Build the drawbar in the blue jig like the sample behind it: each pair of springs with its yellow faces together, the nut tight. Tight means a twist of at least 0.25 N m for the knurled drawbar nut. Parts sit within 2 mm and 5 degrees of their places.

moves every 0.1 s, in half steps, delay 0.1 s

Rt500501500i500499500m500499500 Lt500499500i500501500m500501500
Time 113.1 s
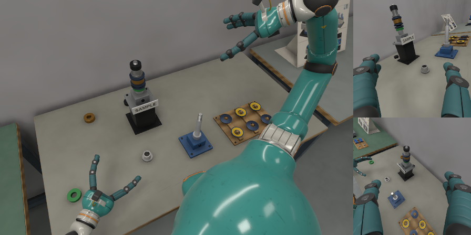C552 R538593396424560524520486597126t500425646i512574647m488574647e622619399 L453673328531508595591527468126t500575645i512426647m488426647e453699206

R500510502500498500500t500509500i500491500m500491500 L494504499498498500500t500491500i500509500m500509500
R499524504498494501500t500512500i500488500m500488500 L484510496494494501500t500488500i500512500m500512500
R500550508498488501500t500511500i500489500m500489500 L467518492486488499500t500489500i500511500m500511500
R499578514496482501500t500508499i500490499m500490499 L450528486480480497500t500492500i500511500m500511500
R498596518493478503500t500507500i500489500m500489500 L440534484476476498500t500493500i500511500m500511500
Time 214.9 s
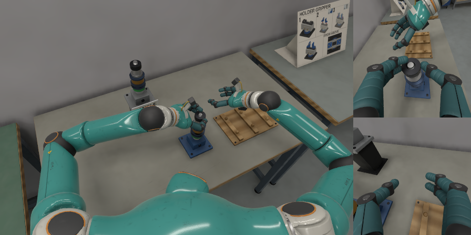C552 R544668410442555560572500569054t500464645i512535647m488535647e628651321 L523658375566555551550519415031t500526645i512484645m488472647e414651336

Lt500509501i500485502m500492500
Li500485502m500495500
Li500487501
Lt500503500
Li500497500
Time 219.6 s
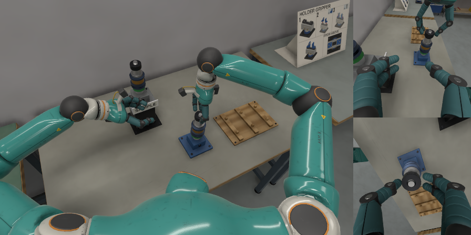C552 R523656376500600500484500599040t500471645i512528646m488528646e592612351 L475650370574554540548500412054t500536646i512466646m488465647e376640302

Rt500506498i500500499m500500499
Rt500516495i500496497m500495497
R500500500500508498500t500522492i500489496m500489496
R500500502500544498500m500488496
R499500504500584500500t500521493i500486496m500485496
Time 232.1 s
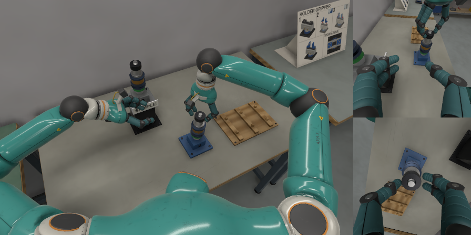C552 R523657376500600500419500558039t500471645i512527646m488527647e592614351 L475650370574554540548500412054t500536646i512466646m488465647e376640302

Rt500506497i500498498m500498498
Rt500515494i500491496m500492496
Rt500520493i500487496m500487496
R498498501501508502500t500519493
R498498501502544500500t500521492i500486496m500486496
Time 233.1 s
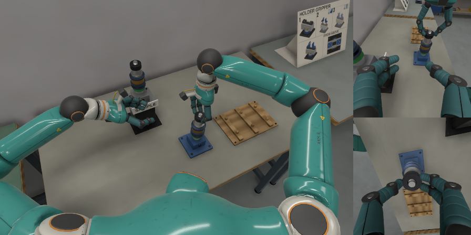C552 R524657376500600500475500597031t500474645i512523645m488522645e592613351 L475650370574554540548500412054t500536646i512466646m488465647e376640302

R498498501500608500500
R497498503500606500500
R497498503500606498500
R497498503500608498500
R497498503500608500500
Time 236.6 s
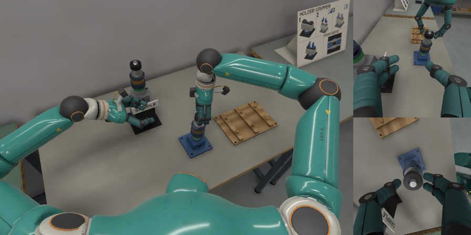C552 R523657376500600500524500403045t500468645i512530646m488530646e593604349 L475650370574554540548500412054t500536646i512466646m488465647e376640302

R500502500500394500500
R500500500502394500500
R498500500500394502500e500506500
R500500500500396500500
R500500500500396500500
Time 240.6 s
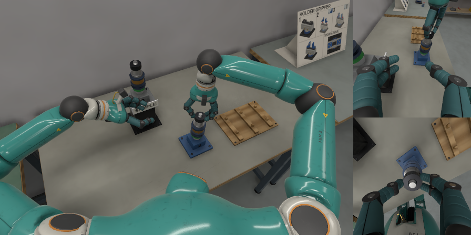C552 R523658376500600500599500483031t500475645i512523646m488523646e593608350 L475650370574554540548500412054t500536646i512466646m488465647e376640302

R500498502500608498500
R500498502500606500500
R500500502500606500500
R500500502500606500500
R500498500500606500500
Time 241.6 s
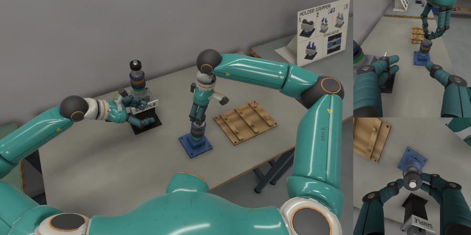C552 R524658376500600500443500418031t500475645i512524646m488523646e593601348 L475650370574554540548500412054t500536646i512466646m488465647e376640302

R498500501500606500500
R498500501500598500500t500515495i500489497m500489497
R498498501500562500500t500505498i500496499m500496499
R498498501500516500500t500499500i500501500m500501500
R498500501500460500500t500498500i500502500m500502500
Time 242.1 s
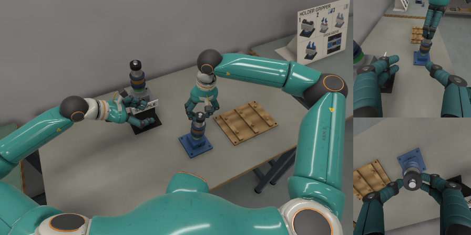C552 R524658376500600500400500490032t500474645i512524646m488523646e592598347 L475650370574554540548500412054t500536646i512466646m488465647e376640302

R498500501500416500500t500498500i500504500m500504500
R500500500500396500500t500497500i500504500m500505500
R500500500500394500500e501508502
R500500500500394502500i500503500
R500500500500394502500m500502500
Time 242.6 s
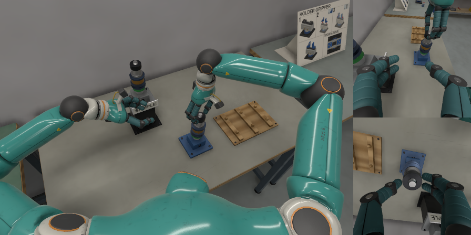C552 R523658376500600500431500428041t500470645i512528646m488528646e592600348 L475650370574554540548500412054t500536646i512466646m488465647e376640302

R500500500502396500500t500499500
R500500500502396500500i500501501m500502501
R500500500500394500500t500499500i500501501
R500502500500394500500
R500500500500394500500
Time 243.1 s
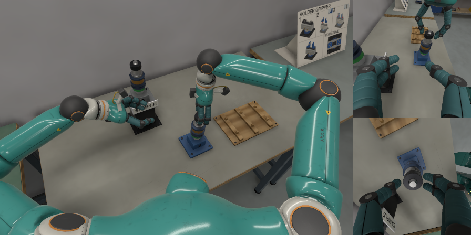C552 R523657376500600500523500403045t500469645i512530647m488531646e593604349 L475650370574554540548500412054t500536646i512466646m488465647e376640302

R500500500500394500500
R500500500500396502500
R500500500500396502500e502504500
R500500500500394500500
R500500500502394500500
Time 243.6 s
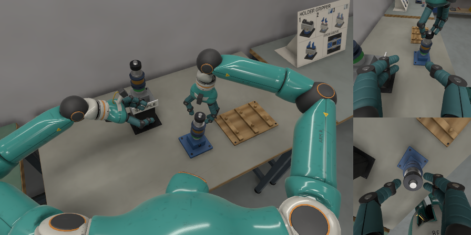C552 R523658376500600500594500467045t500468645i512531647m488531647e593607350 L475650370574554540548500412054t500536646i512466646m488465647e376640302

R500500500500394502500
R500500500500394500500
R500500500500396500500
R500500498500396500500
R500500500500394502500
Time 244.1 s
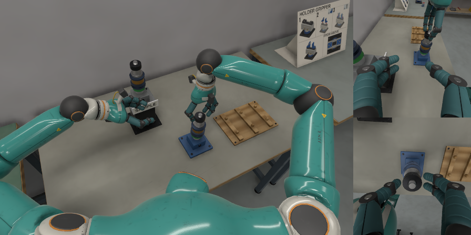C552 R523657376500600500579500562045t500468645i512531647m488531647e592610351 L475650370574554540548500412054t500536646i512466646m488465647e376640302

R500500500500394502500
R500500500500394500500
R500500500500394500500
R500500500500396502500
R500500500500396502500e502502500
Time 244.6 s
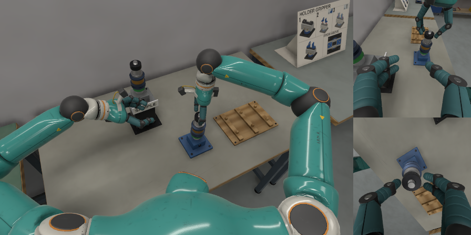C552 R523657376500600500490500600045t500468645i512531647m488531647e592613351 L475650370574554540548500412054t500536646i512466646m488465647e376640302

R500500500502394500500
R500500500502402500500t500504500i500495500m500496500
R500500500500440500500t500512500i500488500m500488500
Ri500488500m500488500
Rt500501499i500500499m500500499
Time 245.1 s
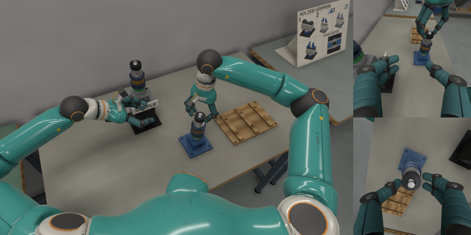C552 R523657376500600500419500558039t500471645i512527647m488528647e592614351 L475650370574554540548500412054t500536646i512466646m488465647e376640302

Rt500507497i500497498m500498498
Rt500515494i500491496m500492496
Rt500520493i500487496m500488496
R498500501500508500500i500488496
R498498501500544500500t500522492i500485495m500486496
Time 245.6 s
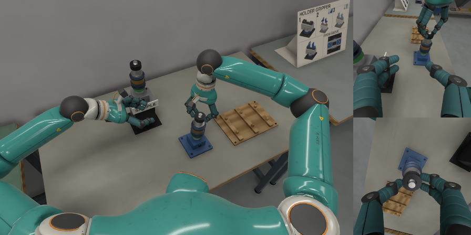C552 R524658376500600500418500557032t500474645i512523646m488523645e592614351 L475650370574554540548500412054t500536646i512466646m488465647e376640302

R498498501500582500500
R498498501500600500500
R498498501500606500500i500486496
R498498501500606500500
R498498501500606500500
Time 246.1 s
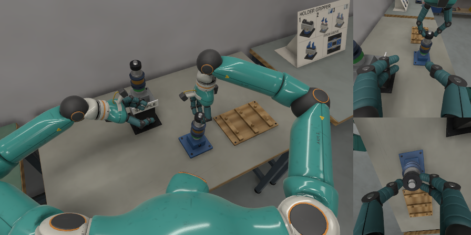C552 R523658376500600500475500597031t500474645i512522646m488522645e592613351 L475650370574554540548500412054t500536646i512466646m488465647e376640302

R498498501500606498500e501484496
R498498501500606498500
R498498501500606500500
R499500504500606500500
R499498504500606500500
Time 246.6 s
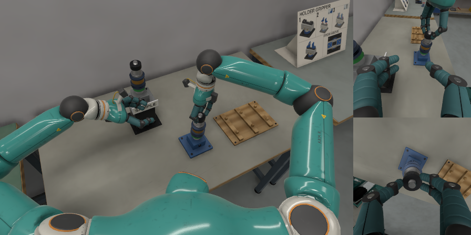C552 R523658376500600500567500575031t500474645i512523646m488523646e592611350 L475650370574554540548500412054t500536646i512466646m488465647e376640302

R499498504500606500500
R500500502500606498500
R500500502500606498500
R500498502502606500500
R500498502502606500500e501482496
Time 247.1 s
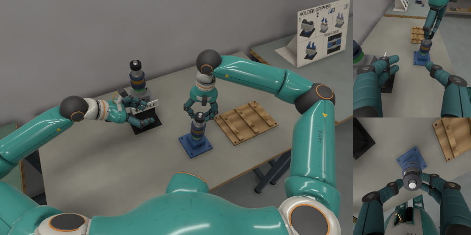C552 R523658376500600500599499486031t500475645i512523646m488523646e592609350 L475650370574554540548500412054t500536646i512466646m488465647e376640302

R500500502500606500500
R500500502500604500500
R500498502500604500500
R500500502500604500500
R500500502500604500500t500520493i500484495m500485495
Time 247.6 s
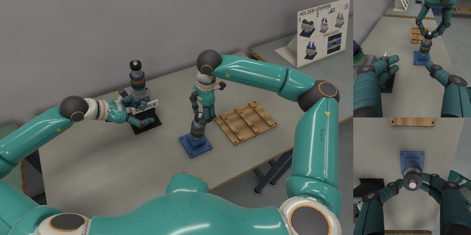C552 R523658376500600500543500409031t500475645i512523646m488523646e593605349 L475650370574554540548500412054t500536646i512466646m488465647e376640302

R500498502500598500500
R500498502500562500500
hold
R498500501500504500500
hold
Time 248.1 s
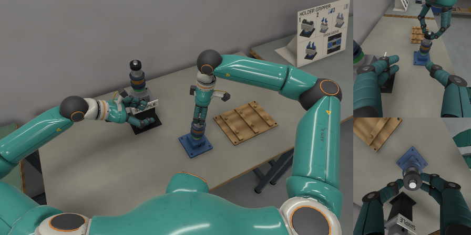C552 R523658376500600500478500402031t500475645i512523646m488523646e593603349 L475650370574554540548500412054t500536646i512466646m488465647e376640302

R498498501500504500500t500523491i500481493m500482494
R498498501500528500500t500525490i500480493m500480493
R498500501500554500500i500479493e499486498
R498498500500566500500
R498498500500568500500
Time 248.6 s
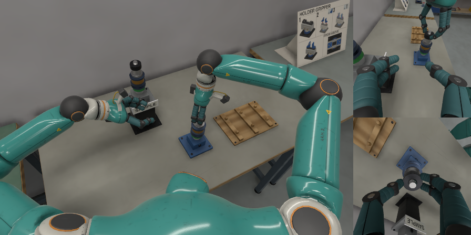C552 R523658376500600500458500409031t500475645i512523646m488523646e593602349 L475650370574554540548500412054t500536646i512466646m488465647e376640302

R498498501500568500500
R498498501500568500500
R498498501500568500500
R498498501502564500500
R497498503502542500500
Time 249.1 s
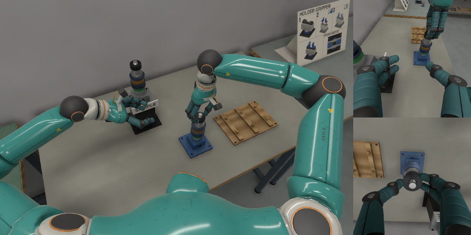C552 R524658376500600499413500450030t500475645i512522646m488523646e593600348 L475650370574554540548500412054t500536646i512466646m488465647e376640302

R497498503500518500500
hold
hold
Rt500520493i500486495m500484495
Rt500507498i500495499m500494499
Rt500499500i500501500m500501500
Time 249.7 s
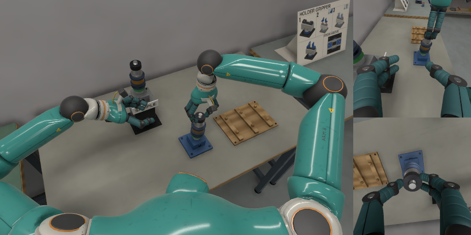C552 R524658376500600499406500467030t500475645i512522646m488523646e593599348 L475650370574554540548500412054t500536646i512466646m488465647e376640302

Rt500498500i500502500m500502500
R497500503t500497500i500503500m500503500
Rt500497500i500503500m500504500
Rt500491500i500511500m500509500
Ri500510500
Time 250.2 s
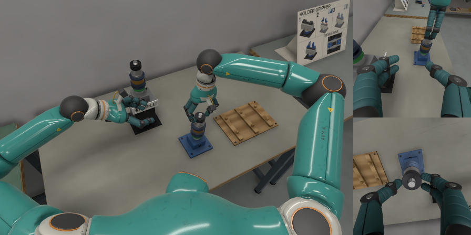C552 R523658377500600500405500468038t500471645i512526647m488526646e592599348 L475650370574554540548500412054t500536646i512466646m488465647e376640302

Rt500495500i500507500
Rm500503500
R500498500
R500484500
R501468496502500500500
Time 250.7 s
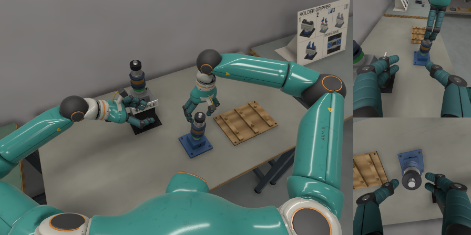C552 R523658376500600500405500468053t500464645i512534647m488534646e592599348 L475650370574554540548500412054t500536646i512466646m488465647e376640302

R509450481508500502500
R517442461513500505500
R527456439520500509500
R532476425526500510500
R525488436522500509500
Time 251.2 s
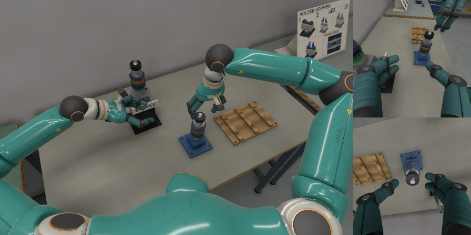C552 R526646369496599510405499467053t500464645i512534647m488534646e601592342 L475650370574554540548500412054t500536646i512466646m488465647e376640302

R516492459513500507500
R507498481505500503500
hold
hold
hold
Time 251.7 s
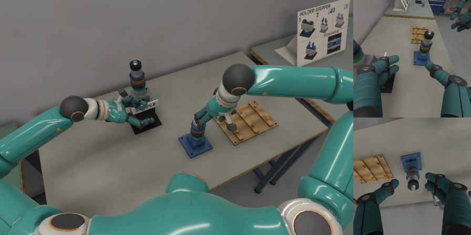C552 R530644359490597523405498467053t500464645i512534647m488534646e610590335 L475650370574554540548500412054t500536646i512466646m488465647e376640302

R499500504499496498500
R498502510497490497500
R494504517495482497500
R490506524493476494500
R487506530492472492500e475504519
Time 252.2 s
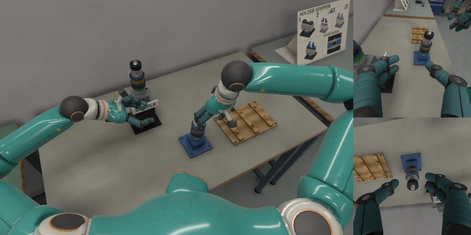C552 R530645361491598520408499460053t500464645i512534647m488534646e609591336 L475650370574554540548500412054t500536646i512466646m488465647e376640302

R486506532490468491500
R486506532490466491500
R486508534490466491500
R488508534490466491500
R488508532492466492500
